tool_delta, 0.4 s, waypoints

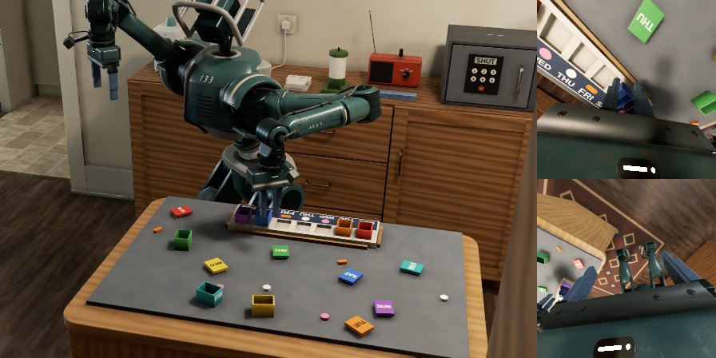R -425 609 1842, 0 100 0, -54 0 84, 110. L 24 822 1559, 0 100 1, -92 0 -39, 24. Base. Camera 905, 1 43 90, 100 -3 0

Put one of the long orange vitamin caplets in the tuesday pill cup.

R500500500 L454600500501500551500 B500500500
